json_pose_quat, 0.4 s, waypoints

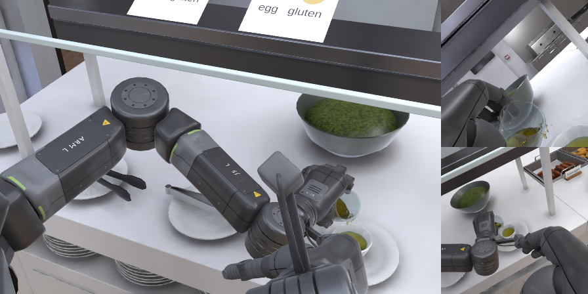R 387 -19 302, -20 75 -63, 98 11 -18, 96, tips 15 -12 123, 21 106 124, 4 106 125, -13 107 122, -28 104 102. L 616 232 94, 47 41 -78, -68 -40 -62, 49, tips 17 -12 124, 21 -76 125, 3 -75 126, -12 -69 121, -27 -76 109. Camera 217 -358 721, 25 77 -58, 94 -33 -5
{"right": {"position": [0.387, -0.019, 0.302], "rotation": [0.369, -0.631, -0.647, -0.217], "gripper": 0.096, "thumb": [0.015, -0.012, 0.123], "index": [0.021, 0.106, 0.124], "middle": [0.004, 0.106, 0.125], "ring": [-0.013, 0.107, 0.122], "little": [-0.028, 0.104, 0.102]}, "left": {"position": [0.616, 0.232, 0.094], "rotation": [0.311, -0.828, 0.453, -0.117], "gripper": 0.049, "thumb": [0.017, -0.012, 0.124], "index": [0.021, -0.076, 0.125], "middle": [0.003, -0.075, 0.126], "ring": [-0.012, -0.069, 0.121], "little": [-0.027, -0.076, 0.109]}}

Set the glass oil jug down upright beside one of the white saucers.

{"left": {"position": [0.615, 0.233, 0.103], "rotation": [0.257, -0.846, 0.439, -0.161], "gripper": 0.034, "thumb": [0.017, -0.043, 0.118], "index": [0.021, -0.058, 0.122], "middle": [0.004, -0.065, 0.123], "ring": [-0.012, -0.066, 0.121]}}
